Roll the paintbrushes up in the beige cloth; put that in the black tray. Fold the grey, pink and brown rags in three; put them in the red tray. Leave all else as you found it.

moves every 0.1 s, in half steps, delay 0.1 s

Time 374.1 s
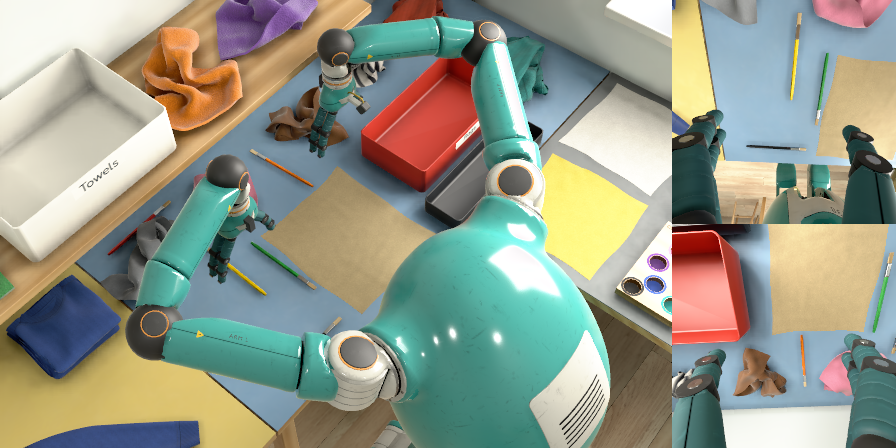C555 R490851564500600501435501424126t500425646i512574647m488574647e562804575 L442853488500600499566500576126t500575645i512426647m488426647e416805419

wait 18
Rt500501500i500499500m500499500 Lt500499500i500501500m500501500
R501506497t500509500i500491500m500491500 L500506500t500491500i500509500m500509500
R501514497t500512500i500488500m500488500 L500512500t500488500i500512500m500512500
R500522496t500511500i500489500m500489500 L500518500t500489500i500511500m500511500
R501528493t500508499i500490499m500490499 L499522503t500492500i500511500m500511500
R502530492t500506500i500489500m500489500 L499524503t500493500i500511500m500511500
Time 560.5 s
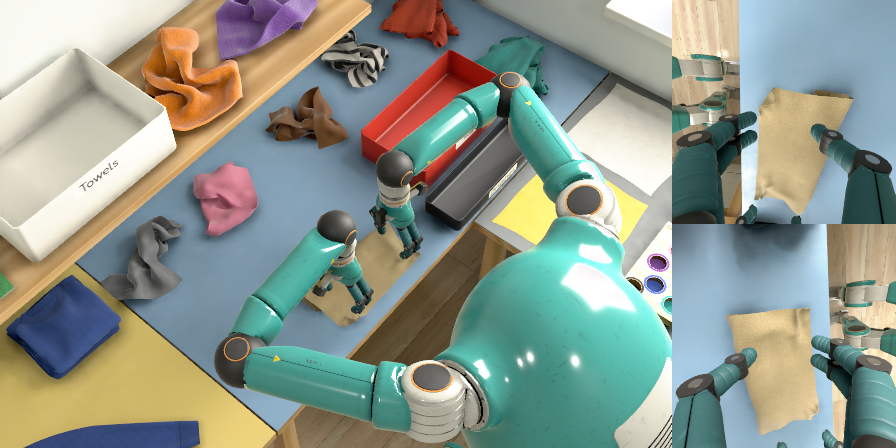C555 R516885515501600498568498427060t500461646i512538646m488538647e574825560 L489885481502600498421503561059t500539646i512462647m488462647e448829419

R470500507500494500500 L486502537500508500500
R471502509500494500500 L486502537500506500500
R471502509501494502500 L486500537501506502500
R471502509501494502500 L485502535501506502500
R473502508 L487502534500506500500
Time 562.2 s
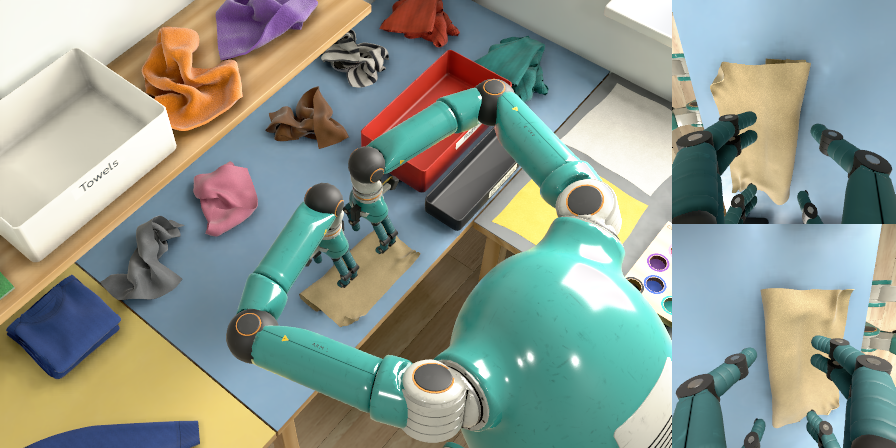C555 R504887519501600499573498432060t500461646i512538646m488538647e568828557 L484887497502600499427502568059t500539646i512462647m488462647e453831430

R504518507 L505516509
R506516506 L505518509
R504516507503500501500 L504518507500502500500
R503518505 L503518505
R501518502 L502518504
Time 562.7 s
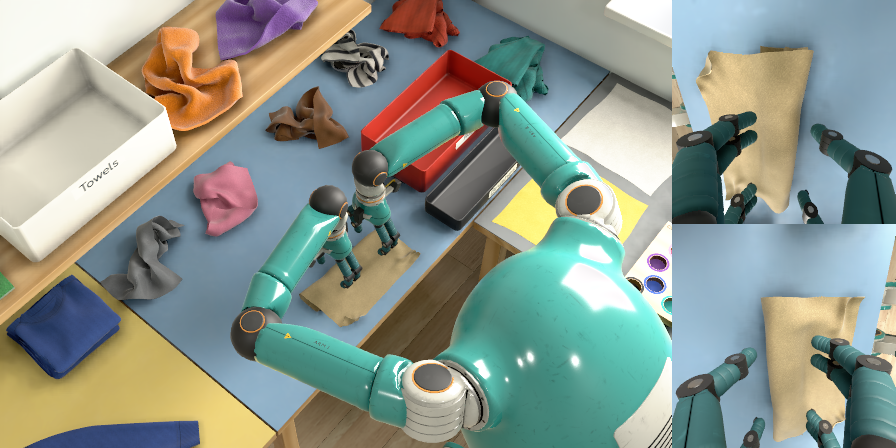C555 R505892521500600500573500432060t500461646i512538646m488538647e570830557 L485892499501600499428501569059t500539646i512462647m488462647e454833431

R500518500 L501520502
R500518500 L500518500
R500516500 L500514500
R500510500 L500510500
R500506500 L500506500
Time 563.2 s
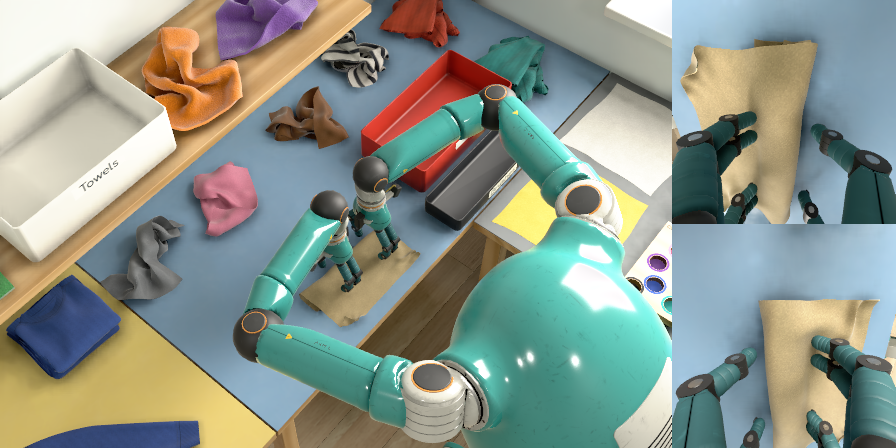C555 R505896521500600500573500432060t500461646i512538646m488538647e570832557 L485896499501600499428501569059t500539646i512462647m488462647e454835432

R500502500
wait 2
Rt500502500i500499500m500498500 Lt500498500i500502500m500502500
R502500499t500506499i500496500m500496499 L502500499t500494499i500504499m500504499
R504500498t500501500i500499500m500499500 L503500496t500499500i500501500m500501500
Rt500504500i500496500m500496500 Lt500496500i500504500m500504500
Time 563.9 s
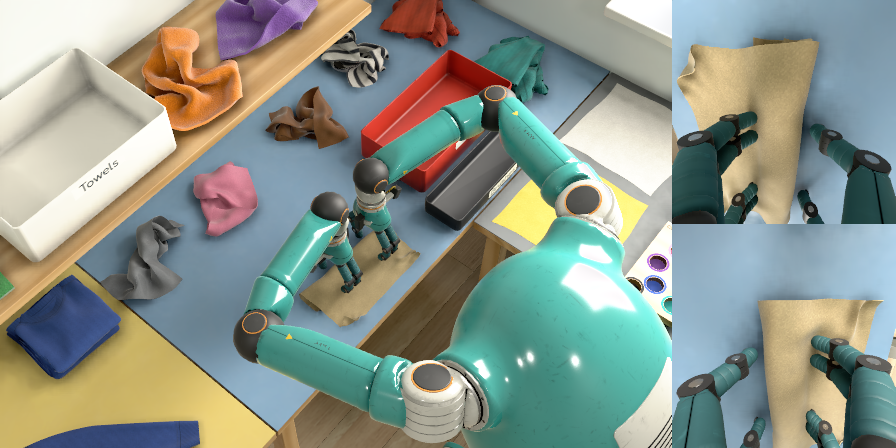C555 R506897521500600500573500432055t500464645i512536646m488536646e570832557 L485897499501600499428501569054t500535645i512464646m488464646e454835431

R501500497 L502500499
R501500497i500498500m500498500 L502500499i500502500m500502500
R504500498t500506499i500495499m500496499 L504500498t500494499i500504499m500504499
R504500498t500505500i500495500m500495500 Lt500495500i500505500m500505500
L501500497
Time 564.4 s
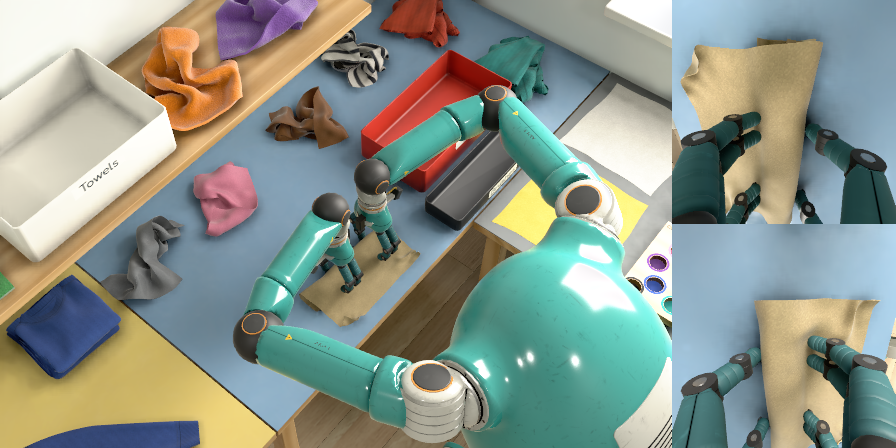C555 R506897520500600500573500432046t500469645i512532646m488532646e570832557 L486897498501600499428501569045t500531645i512468646m488468646e454836431

R501500497t500504500i500496500m500496500 L501500497t500497501i500504501m500504501
R503500496i500496500m500496500 L502500499t500500501i500501500m500501500
Rt500503500i500498500m500498500 L504500498t500496499i500503499m500503499
R502500499t500507498i500495499m500495499 Lt500492498i500506499m500506499
R502500499t500509498i500493499m500494499 L502500499t500490497i500507499m500507499
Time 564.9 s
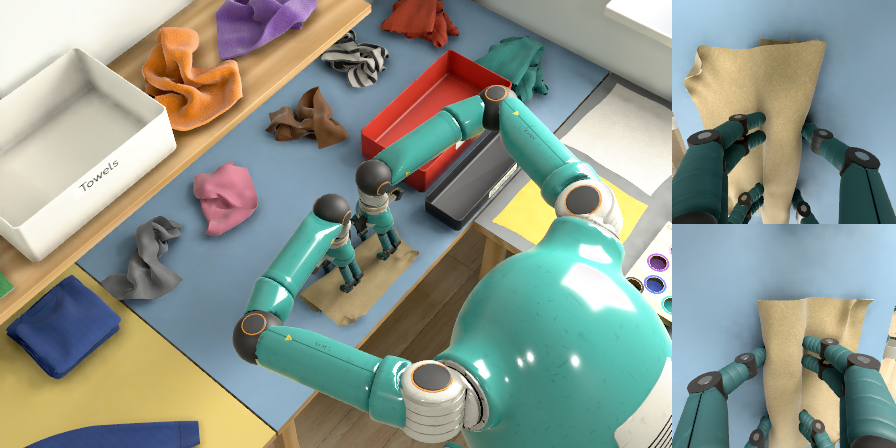C555 R507897520500600500573500432037t500473645i512527646m488527646e570832557 L486897498501600499428501569036t500526645i512473646m488473646e454836431

R504500498t500509498m500494499 L502500499t500492498
Rt500506499 L503502496t500497500i500503500m500503500
R502502499t500503500i500497500 Lt500498500m500503500
R502504499 L502504499i500502500
R502504499t500503500 L502506499500500500500t500498500i500503500m500503500
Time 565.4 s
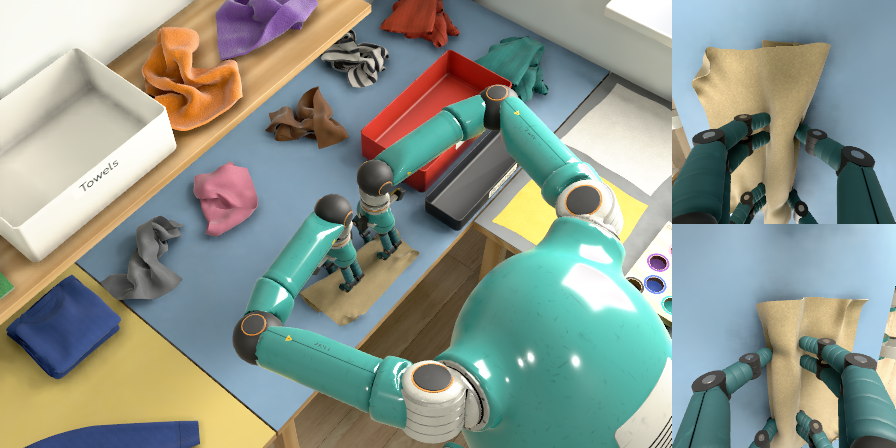C555 R507896519500600500573500432029t500478644i512524646m488524646e570832557 L487896497501600500428501569025t500519644i512478646m488477646e454835431

R502504499i500496499 L501506497t500498500m500504500
R504504498 L501506497t500497500i500504499m500504499
Rt500503499m500496499 L501506497t500496499i500505499m500505499
Rt500503499 Lt500495499i500505499m500505499
Ri500497500m500497500 Lm500505499
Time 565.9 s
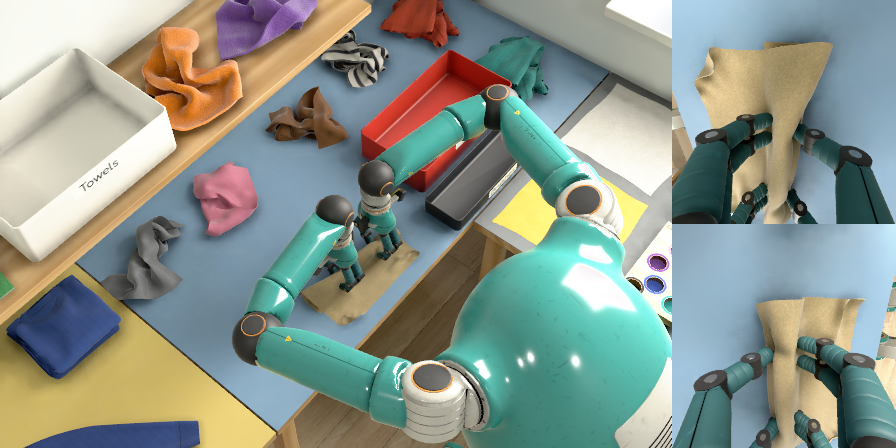C555 R508896519500600500573500432025t500480644i512522646m488521645e571832558 L488896497501600500428501569018t500516643i512481645m488481645e454835430

Rt500502500 Lt500497500i500503500
Lt500497500i500503500m500504500
Rt500503500m500497500 Li500503500m500504500
Rt500504499i500496499m500497499 Lt500497500i500504500m500504500
Rt500505499i500495499m500496499 Li500504499m500504499
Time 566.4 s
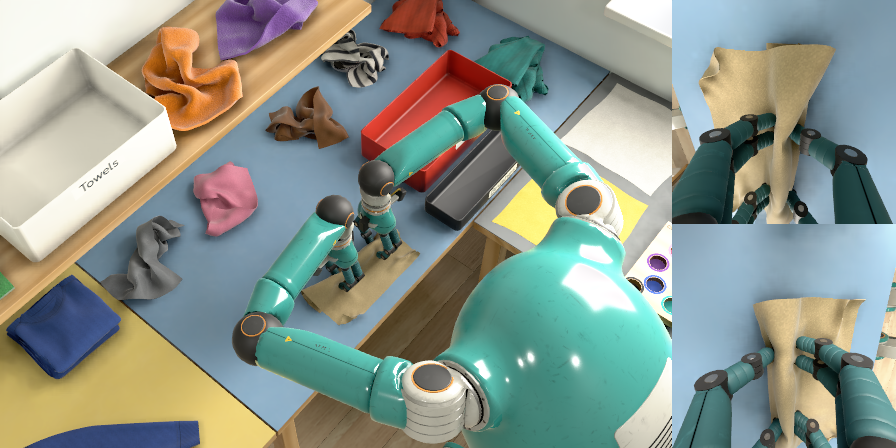C555 R508896519500600500573500432022t500481644i512521646m488520646e571832558 L488896497501600500428501569011t500513643i512485645m488484645e454835430

Rt500506499i500494499m500495499 Lt500496499m500505499
Lt500499500i500502499m500502500
Li500502500
Rt500506498i500495499m500496499 L500506500
R503504501m500495499 L500504500
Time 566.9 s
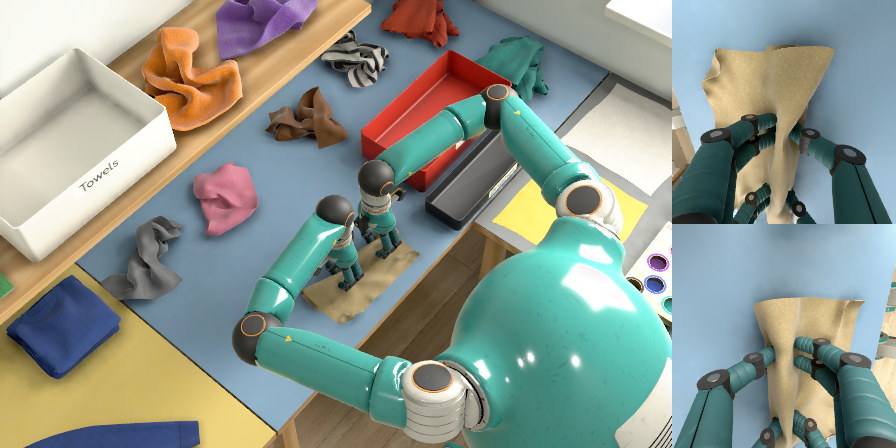C555 R508896519500600500573500432019t500483644i512519646m488518646e570832558 L488896497501600500428501569010t500513644i512484646m488485645e454835430

R503500501 L500500500500498500500
R502494499499498498500 L500494500t500498500i500503499m500502500
R502488499 L499488498498498501500t500497499i500504499m500503500
R500484500497498499500 L501484497498498501500i500503499
R502484499496498497500 L502484499499498498500t500497499i500503499
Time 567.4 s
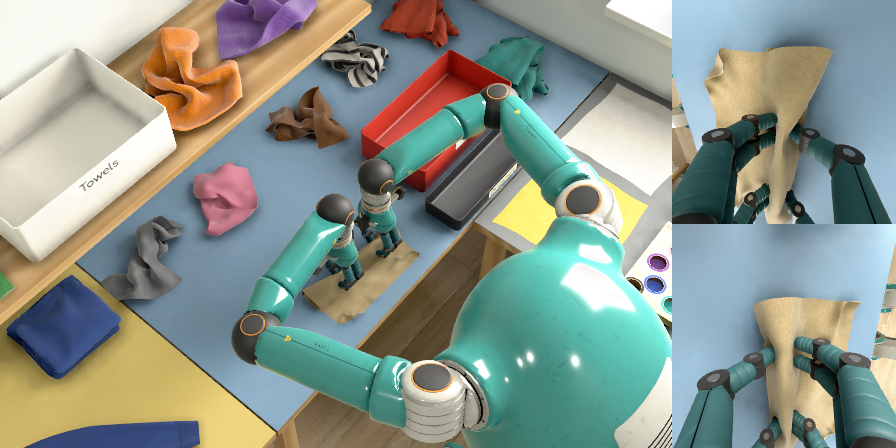C555 R508894519501600500574499432019t500482644i512519646m488518646e571831558 L488894497501600499427501568009t500512644i512486646m488485646e454834431

R500484500495500496500 L502484499498498496500t500496499i500503499m500504499
R500484500495498496500 L502484499495498496500t500496499i500504499m500504499
R502484499495498496500t500506498i500494498m500497499 L502484499495498496500t500496499m500504499
R502484499494498494500 L504486498494498494500
R500484500494498494500t500506498i500493498 L502486499494498494500t500497499i500503500m500503499
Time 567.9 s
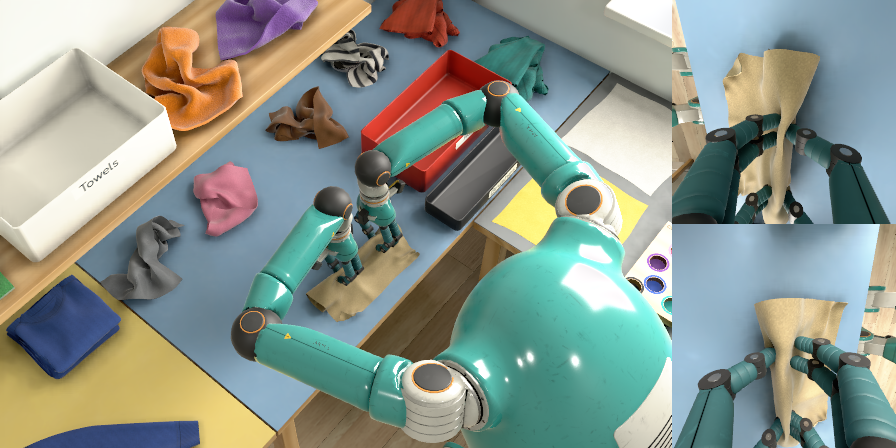C555 R509890518504600496574494433015t500484644i512520646m488513645e570829558 L488890496504600496426505567001t500507643i512490644m488490645e454832431

R500486500494498494500 L502486499494498494500m500503499
R502486499494498494500 L503484496494498494500
R501486497496498493500 L503486496495500496500m500503499
R501488497497500495500 L502488499495500496500t500497499i500503499
R500492500
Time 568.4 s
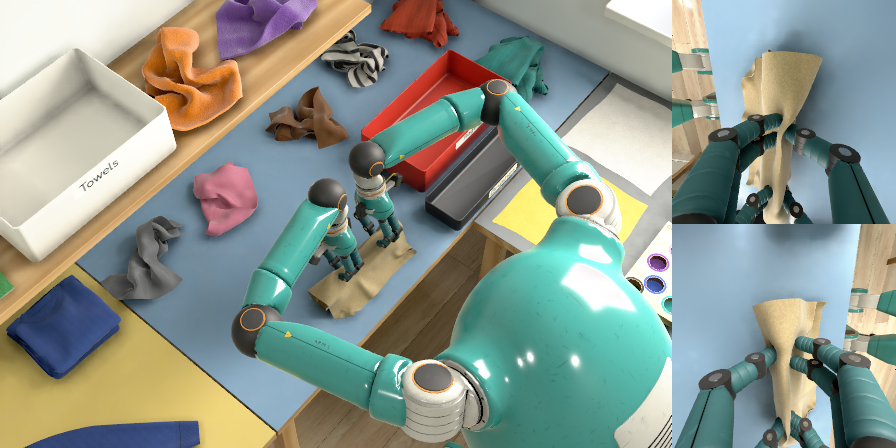C555 R509886518510599491575486435015t500484644i512520647m488513645e569828557 L489886496509599492425512565000t500507643i512491645m488490645e454831432

L500496500m500503499
hold
hold
hold
hold
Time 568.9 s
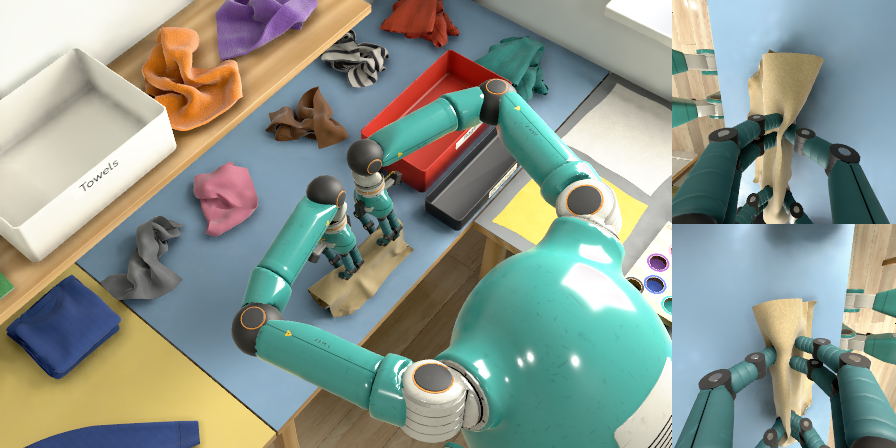C555 R509885518511599491574486435015t500484644i512520647m488513645e569827557 L489885496510599491425514565000t500507643i512491645m488490645e454831432

hold
hold
Rt500503499i500496499m500499500
Rt500502500m500498500 Lt500497499m500503499
Rt500502500i500498500
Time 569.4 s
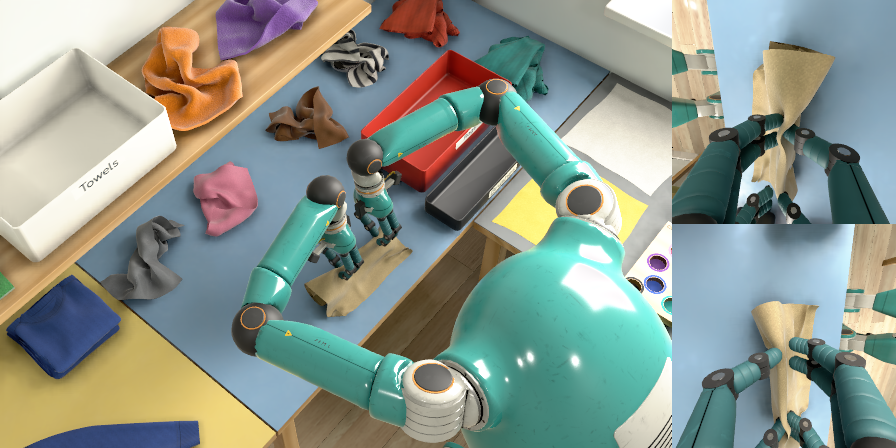C555 R509885518511599491574486435006t500490642i512513645m488512644e569827557 L489885496510599491425514565000t500507643i512491645m488491645e454831432

Rt500498503i500500502m500500502
Rt500498503i500500502m500500502 Li500503499
Rt500499503i500498502m500499502 Lt500496499
Rt500503501i500496500m500496500
Rt500504500i500495500m500495500 Lm500503499
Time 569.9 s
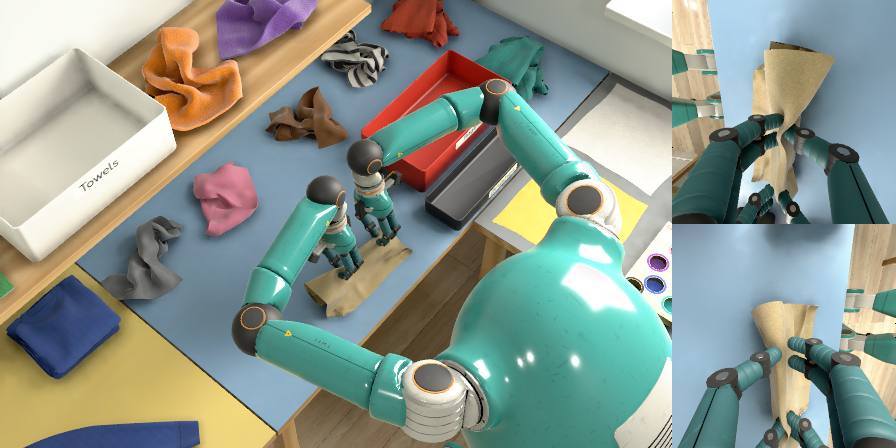C555 R509885518511599491575486435002t500490646i512510647m488510646e569827557 L489885496510599491425514565000t500506643i512491645m488491645e454831432

Rt500505500i500495500m500495500
Rt500505500i500495500m500495500 Lm500504499
Rt500505500i500495500m500495500
Rt500505500i500495500m500495500 Li500504499
Rt500502500i500497500m500497500 Lt500496498
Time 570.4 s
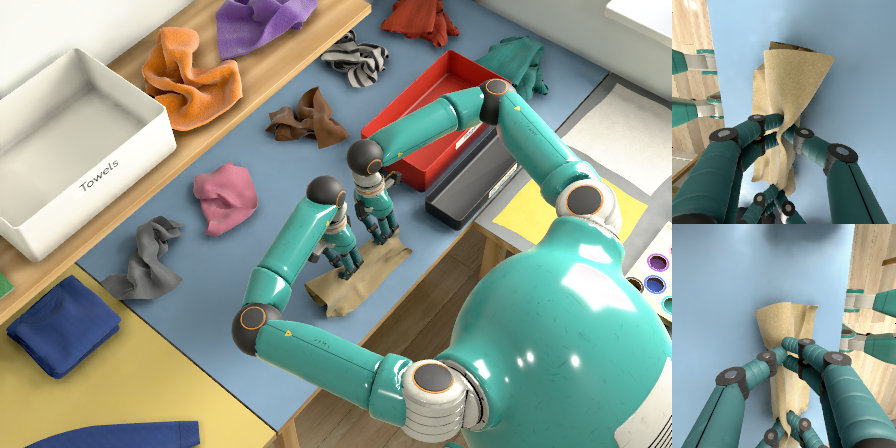C555 R509885518511599491575486435000t500495646i512505648m488504647e569827557 L489885496510599491425514565000t500506644i512491645m488491645e454831432

Rt500505498i500496498m500496498
Rt500509496i500493497m500493497
Rt500511495i500491496m500491496
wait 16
Rt500509496i500493497m500493497 L500502500
Rt500499498i500502499m500503499 L500504500
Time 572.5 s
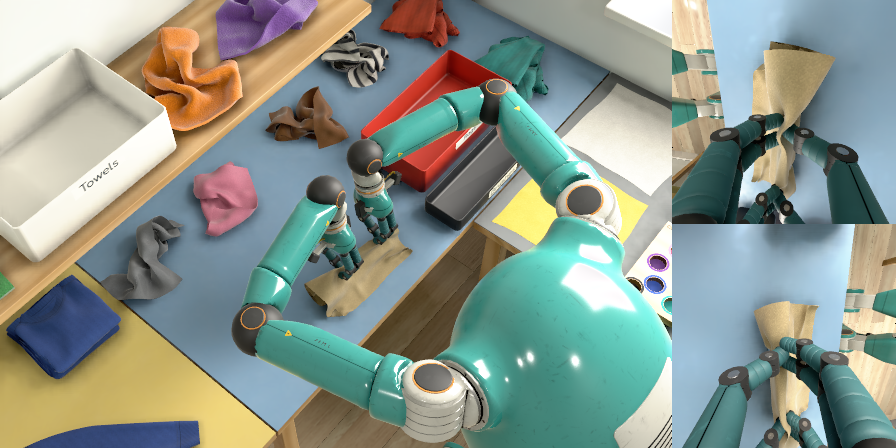C555 R509885518511599491575486435000t500497646i512504647m488503647e569827557 L489886496510599491425514565000t500507644i512492645m488491645e454831432

R500502500501500502500t500483500i500515500m500515500 L500506500503500501500
R497502499502500504500t500473500i500520500m500520500 L500508500504500503500
R497500499504500503500t500475500i500522500m500522500 L498508501
R499500498504500503500i500516500m500517500 L498508501501500502500
R500500500502500504500m500510500 L498508501502500504500
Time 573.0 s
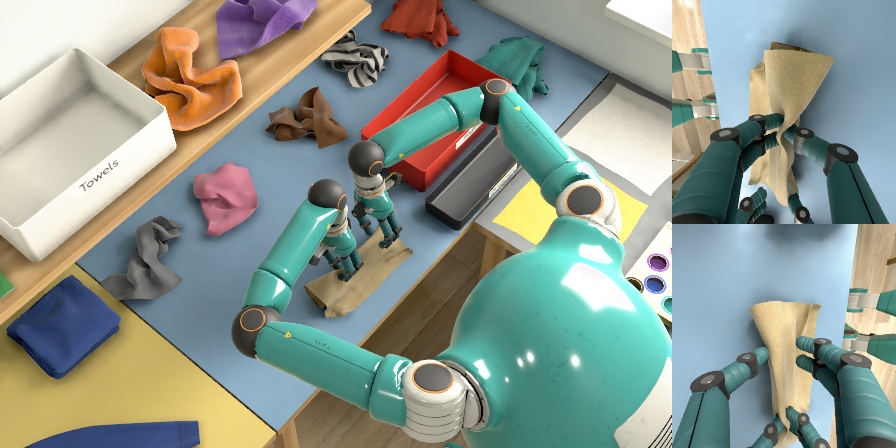C555 R508885518509599493575489435038t500470645i512526647m488526647e569827557 L489887496509599492425511565000t500506644i512492645m488492645e454832432

R500500500502500504500t500498500 L500510500
R500500500502500504500 L500510500503498501500
R497500499504500503500 L499508498504500503500
R498500501504500503500 L497508499
R500500500502500504500 L498508501501500502500
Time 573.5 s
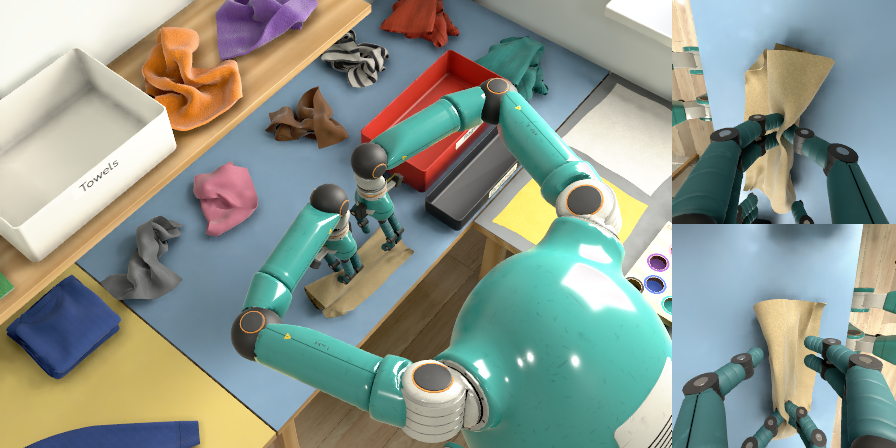C555 R508885518506600495575493435045t500468645i512530647m488530647e569827557 L488890496506600495425508565000t500506644i512492645m488492645e454833431

R500500500502500504500 L498508501501500502500
R499500498504500503500 L500508500504500503500
R497500499504500503500 L500508500
R497500499502500504500 L497508499502500504500
R500500500502500504500 L498508501
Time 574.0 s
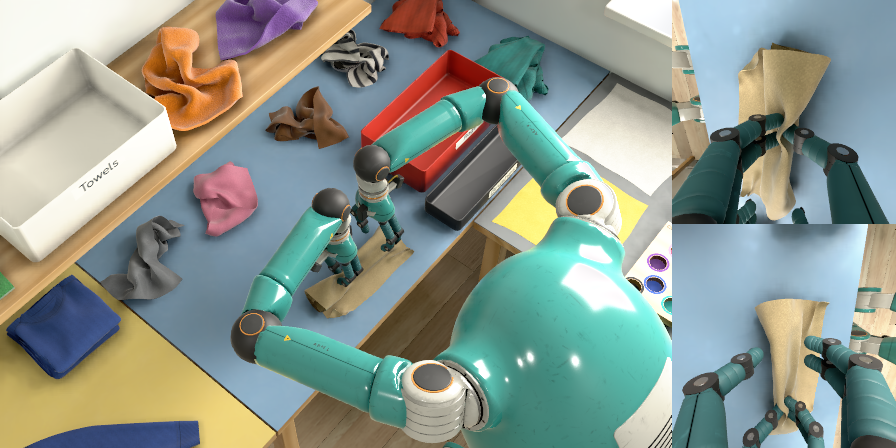C555 R508885518503600498575496434045t500468645i512530647m488530647e569827558 L488892496504600497425505565000t500506644i512492645m488492645e453834431

R500502500502500504500 L498508501501500502500
R500502500502500504500 L500508500503498501500
L499506498
L500504500501500502500
hold
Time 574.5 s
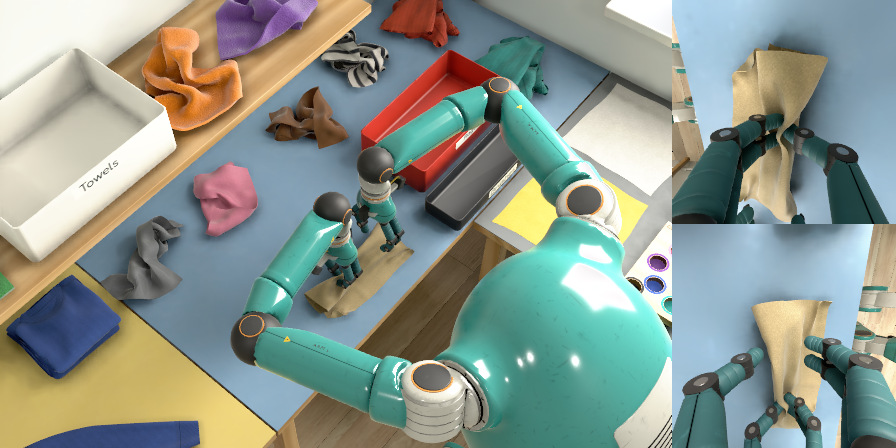C555 R508885518501600499575499434045t500468645i512530647m488530647e570827558 L488893496503600498424503565000t500506643i512492645m488492645e453834430

hold
hold
hold
hold
hold
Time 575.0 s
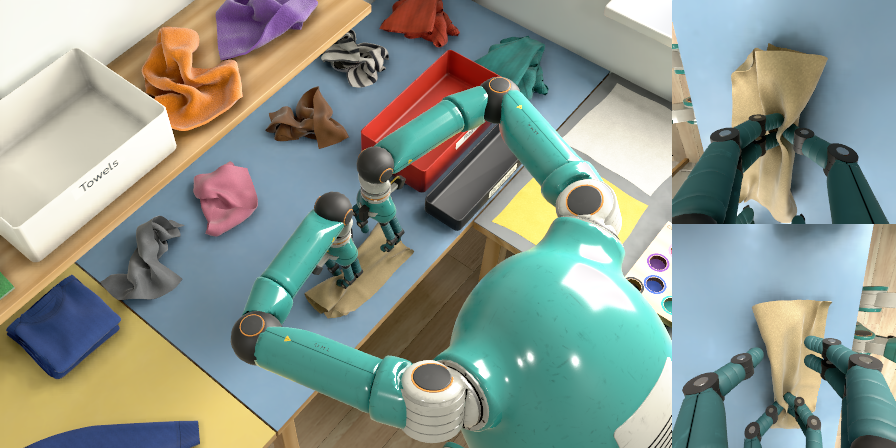C555 R508885518501600499575499434045t500468645i512530647m488530647e570827558 L488893496503600498424503565000t500506643i512492645m488492645e453834430

hold
hold
hold
hold
hold
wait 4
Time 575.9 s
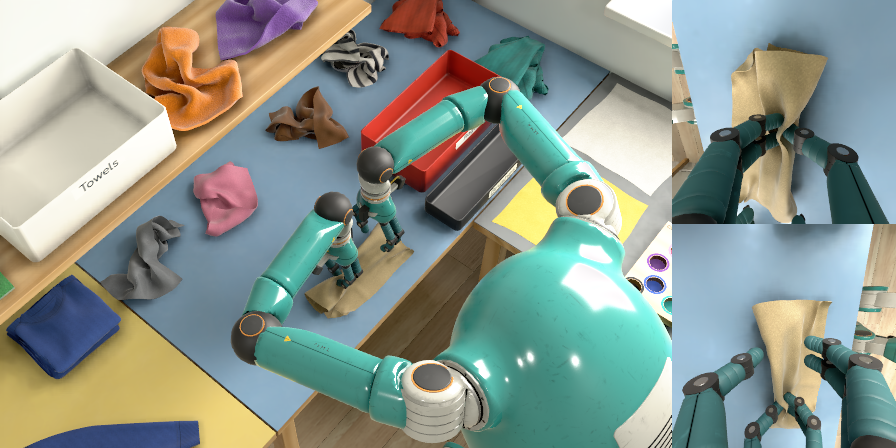C555 R508885518501600499575499434045t500468645i512530647m488530647e570827558 L488893496503600498424503565000t500506643i512492645m488492645e453834430

hold
hold
hold
hold
hold
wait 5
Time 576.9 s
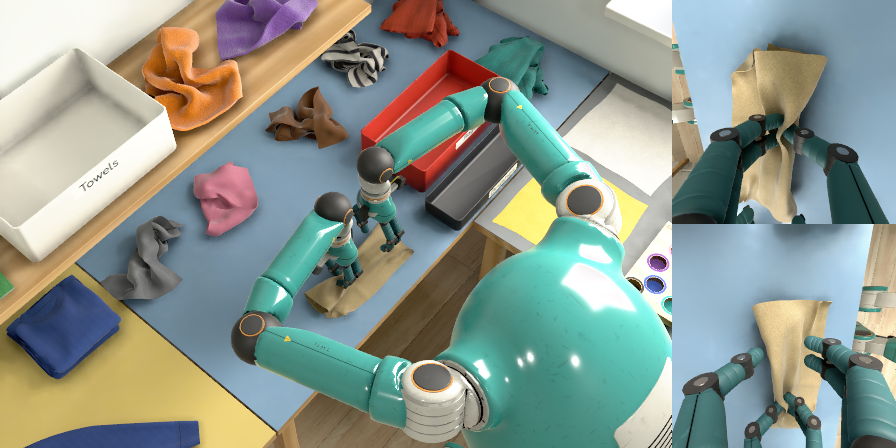C555 R508885518501600499575499434045t500468645i512530647m488530647e570827558 L488893496503600498424503565000t500506643i512492645m488492645e453834430

hold
hold
hold
hold
hold
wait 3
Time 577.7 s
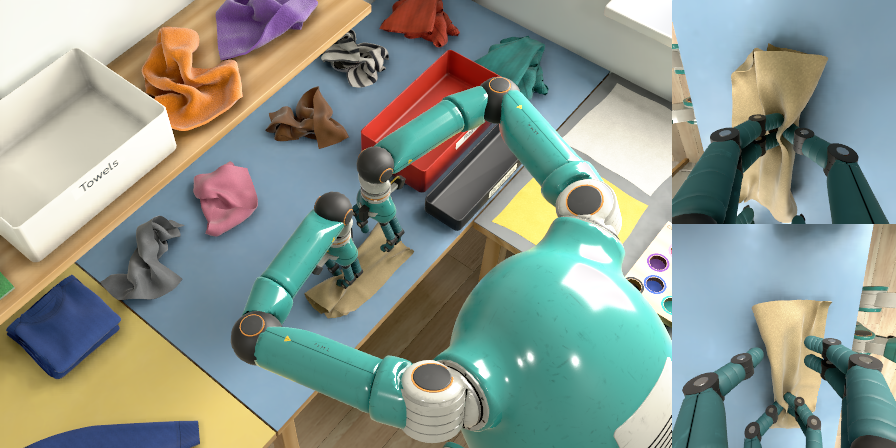C555 R508885518501600499575499434045t500468645i512530647m488530647e570827558 L488893496503600498424503565000t500506643i512492645m488492645e453834430

hold
hold
hold
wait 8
R497504499t500496500i500504500m500504500
R496508500i500505500m500505500
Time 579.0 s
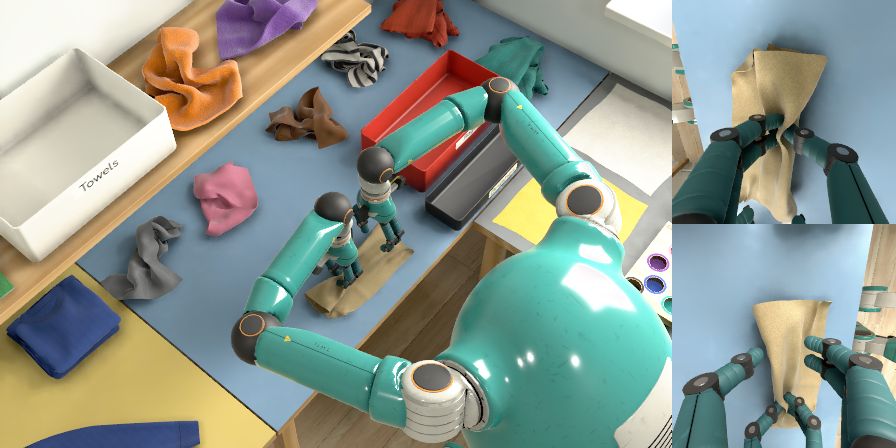C555 R508885518501600499575499434045t500468645i512530647m488530647e570827558 L488893496503600498424503565000t500506643i512492645m488492645e453834430

R496516502502498499500t500496500
R495520503
R495520503
R494520501501500502500
R494522501
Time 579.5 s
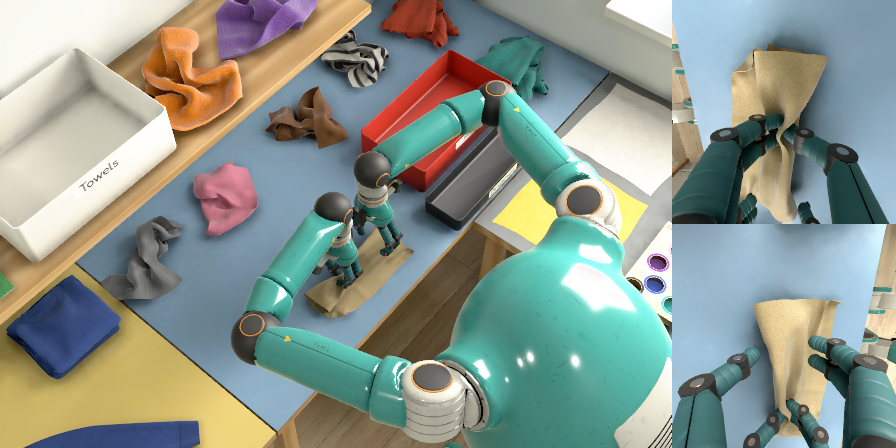C555 R506890518501600500576499435054t500464645i512535647m488535647e569829557 L488893496503600498424503565000t500506643i512492645m488492645e453834430

R496522502
R498520501e496506497
R500520500e500502500
R500516500
R500512500
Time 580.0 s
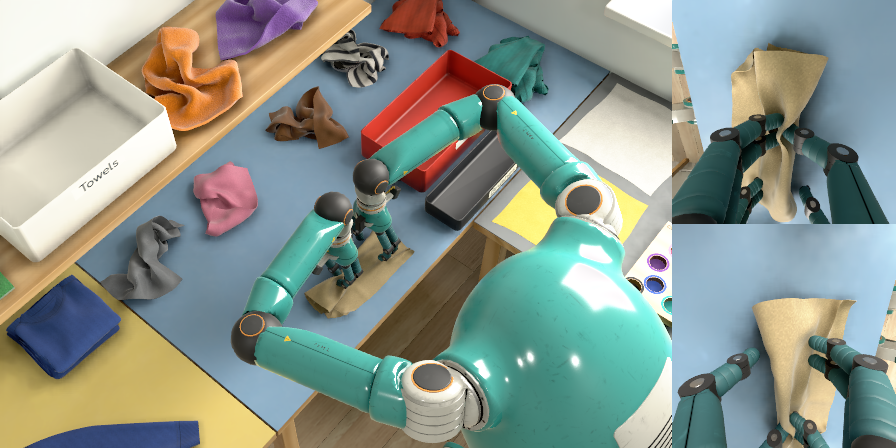C555 R506896518500600500576500435054t500464645i512535647m488535647e569831557 L488894496503600498424503565000t500506643i512492645m488492645e453834430

R500510500
hold
Ri500499500
hold
hold
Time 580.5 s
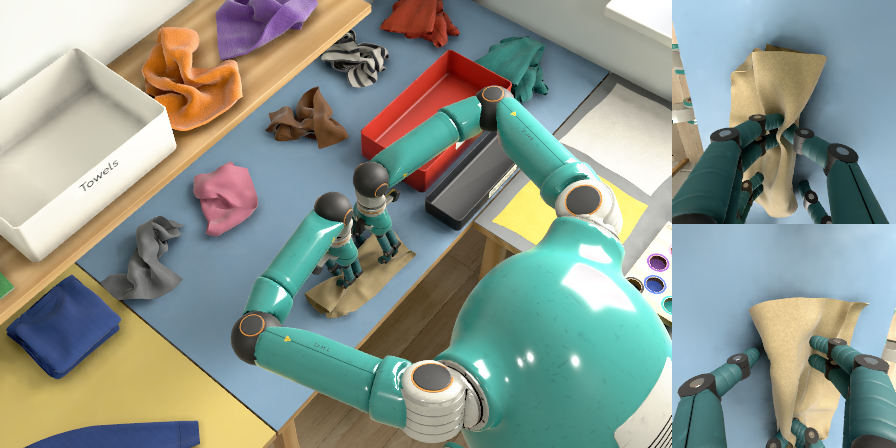C555 R506897518500600500576500435054t500464645i512536647m488535647e568832557 L488894496503600498424503565000t500506643i512492645m488492645e453834430

Rt500502500i500497500m500498500
Rt500503500
Rt500501500i500498500
Rt500504500i500497500m500497500
Rt500502500
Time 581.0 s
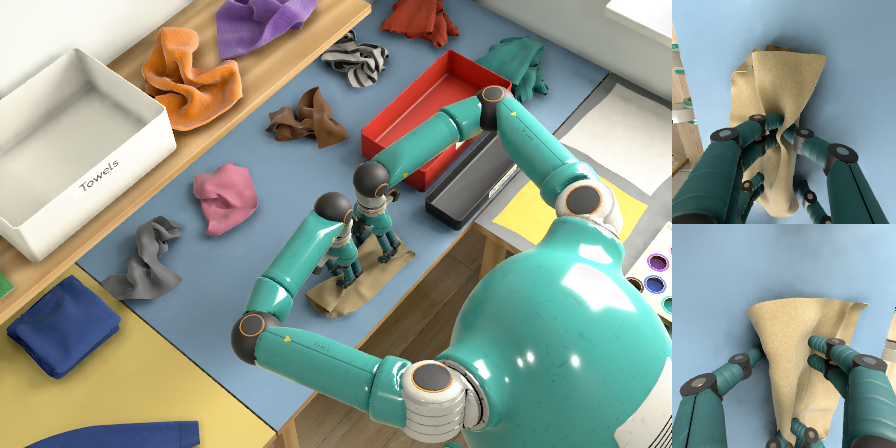C555 R506897518500600500576500435051t500466645i512534647m488534647e568832557 L488894496503600498424503565000t500506643i512492645m488492645e453834430

R502500499t500503500
Ri500498500
Rt500502500m500498500
Rt500507499i500494499m500494499
Rt500501500i500499500m500499500
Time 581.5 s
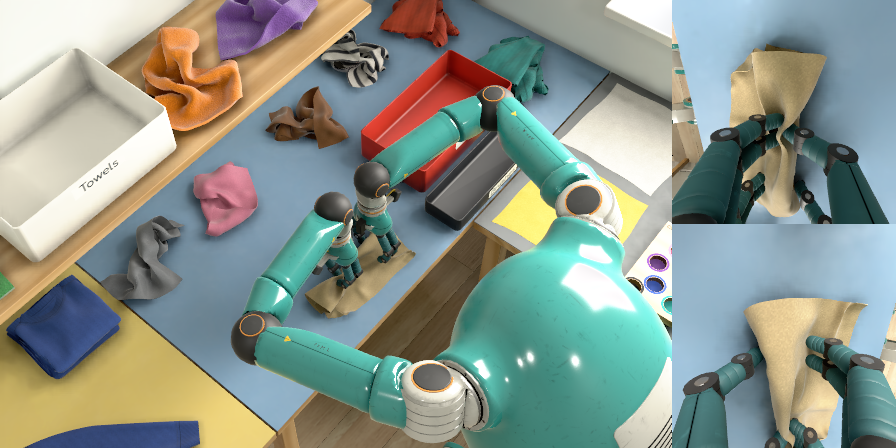C555 R506897518500600500576500435045t500469645i512532647m488531647e569832557 L488894496503600498424503565000t500506643i512492645m488492645e453834430

Rt500506499i500494499m500495499
R502500499t500512497i500490498m500490498
Rt500515495i500487497m500488497
R502502499t500514496i500488498m500489498
Rt500512497i500490498m500490498
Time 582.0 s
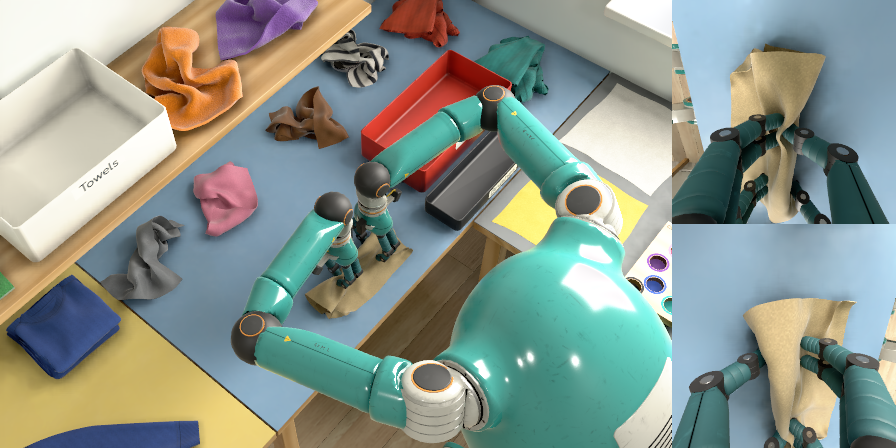C555 R506896518500600500576500435029t500478644i512524645m488524645e569832557 L488893496503600498424503565000t500506643i512492645m488492645e453834430

Ri500490498
R502504499t500509498i500492499m500492499
R502502499t500505499i500495499m500494499
Rt500506498i500494499m500494499
Rt500508498i500493499m500493499
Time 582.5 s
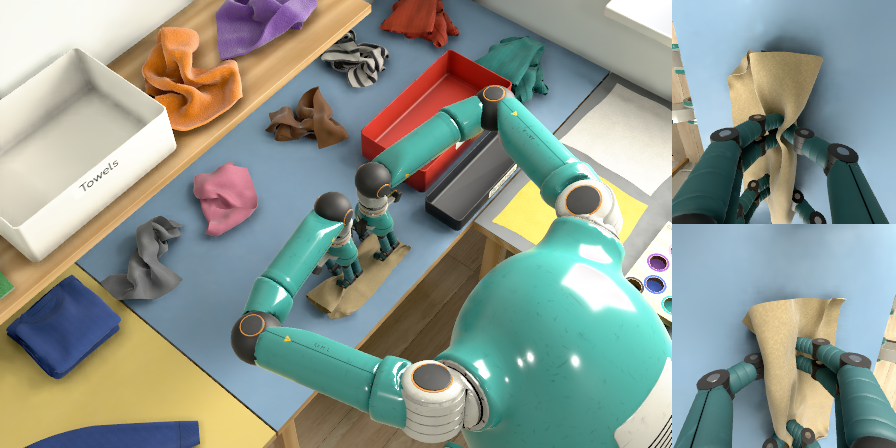C555 R506897518500600500576500435017t500484643i512518645m488518645e569832557 L488893496502600498424503565000t500506643i512492645m488492645e453834430

R500500500t500509497i500492498
R500498500i500493498
R500498500t500509497i500493498m500493498
R500498500t500508497
R500498500t500509497
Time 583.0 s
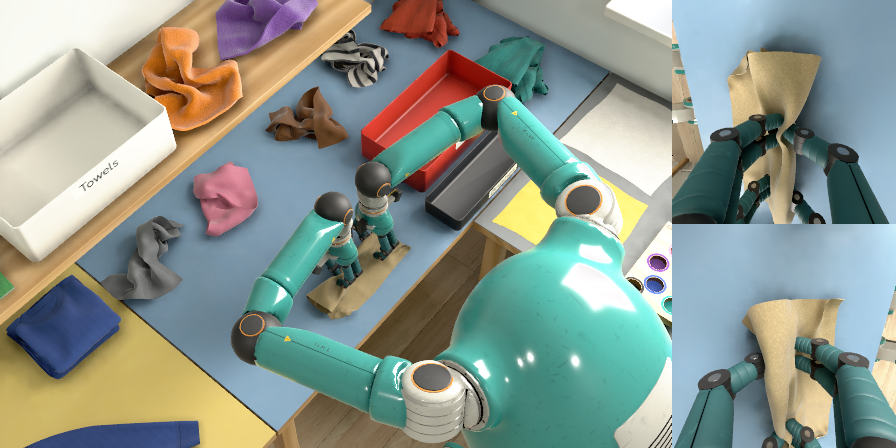C555 R507896518500600500576500435016t500484644i512517646m488517645e569831557 L488893496502600498424503565000t500506643i512492645m488492645e453834430

R500498500t500510497i500492498m500492498
R500496500t500511496i500491497
Rt500512495i500490496m500490497
R500496500t500512495
R499496498i500490497
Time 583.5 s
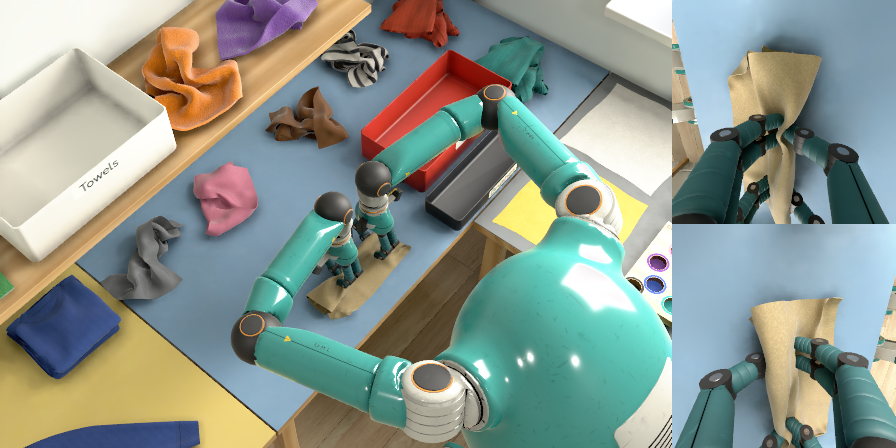C555 R507896518500600500576500435015t500485644i512517646m488517646e569831557 L488893496502600498424503565000t500506643i512492645m488492645e453834430

R499496498
R499496498
R500496500
R500496500t500512495
R500496500
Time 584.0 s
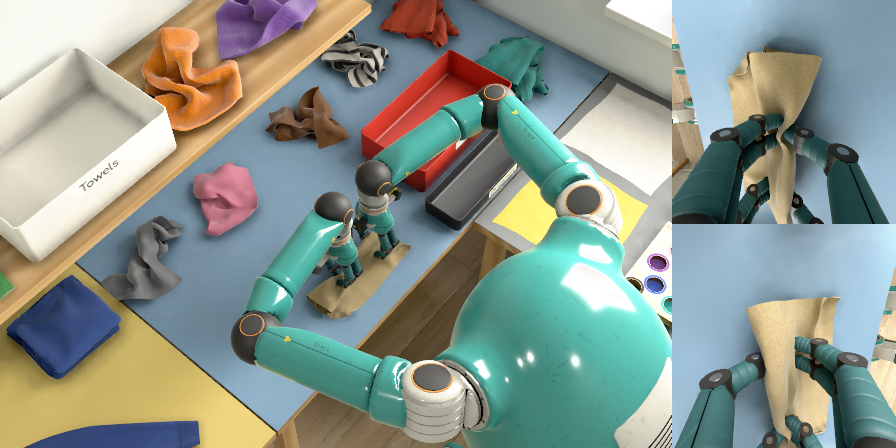C555 R507895518500600500576500435015t500485644i512517646m488517646e569831557 L488893496503600498424503565000t500506643i512492646m488492645e453834430

R498496501
R498496501
Ri500490496
Rm500491497
Rt500512495
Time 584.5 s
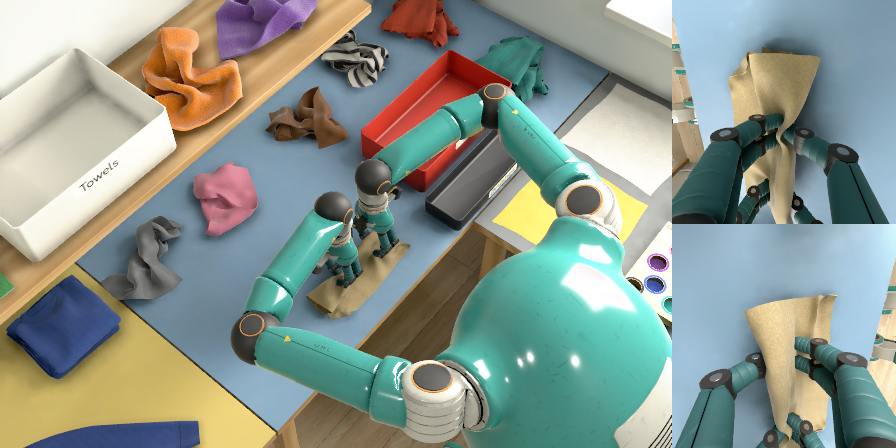C555 R506894518500600500576500435014t500485644i512517646m488516646e569830557 L488893496503600498424503565000t500506643i512492646m488492645e453834430

Rm500491497
R500500500
hold
hold
L499504498
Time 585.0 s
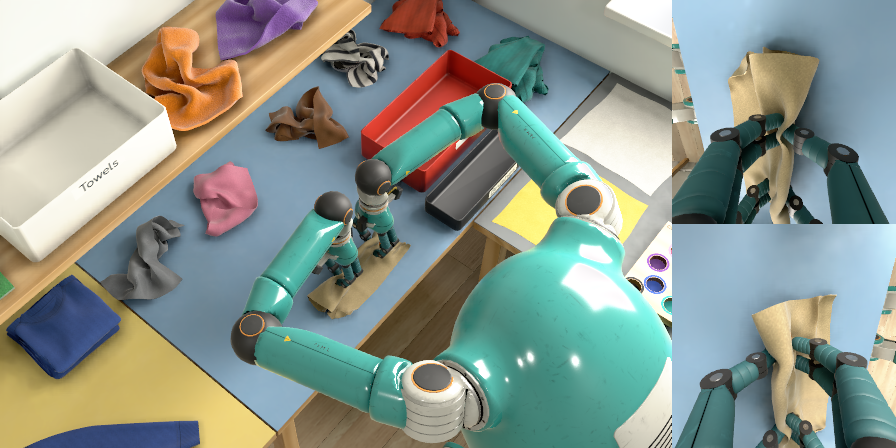C555 R507894518500600500576500435013t500485644i512516646m488516646e569831557 L488893496503600498424503565000t500506643i512492646m488492645e453834430

hold
hold
hold
hold
hold
